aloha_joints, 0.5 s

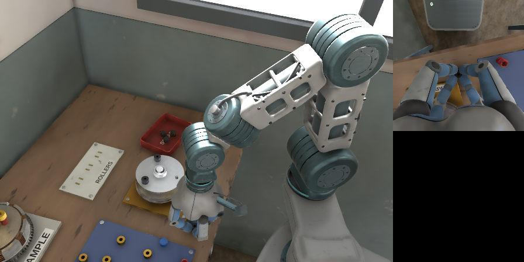R joints 59 -102 1 137 0 42 -2, 336 38 26, 0 0 -100, 70 71 0, 12, tips 0 -15 156, 15 0 156, 0 16 157, -16 0 156. Torso joints 482. Camera 130 449 764, 34 -64 -69, -86 -52 5
[1.023, -1.784, 0.021, 2.385, 0.002, 0.733, -0.032, 0.08, 0.000, -0.015, 0.156, 0.015, 0.000, 0.156, 0.000, 0.016, 0.157, -0.016, 0.000, 0.156, 0.482]

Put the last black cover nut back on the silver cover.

[0.986, -1.626, -0.119, 2.273, 0.007, 0.983, -1.076, 0.00, 0.000, -0.004, 0.150, -0.003, 0.000, 0.146, 0.000, -0.004, 0.145, 0.002, 0.000, 0.146, 0.483]
